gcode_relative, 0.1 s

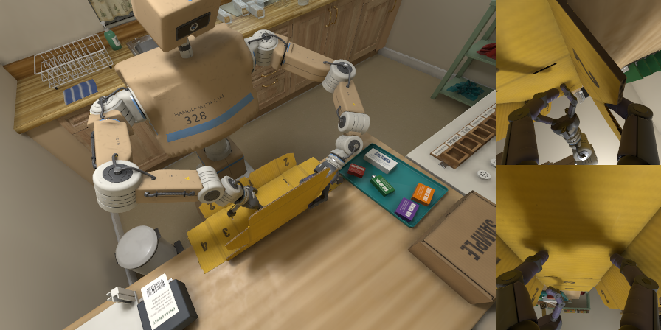R 384 2 868, 1 50 -86, -100 1 0, 92, tips 0 -53 146, 0 56 146. L 479 114 905, 12 -86 -50, 92 -10 38, 55, tips 0 35 146, 0 -36 146. Base. Camera 717 -183 1609, -55 25 -80, 54 83 -12

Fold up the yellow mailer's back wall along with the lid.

T1 G91 G1 X0.0 Y0.0 Z0.0 A0.0 B0.0 C0.0 S92.8
T1 M100 (thumb) 0.0 -1.4 -0.3
T2 G91 G1 X-2.0 Y-1.0 Z-5.8 A0.8 B-2.1 C-1.5 S52.7
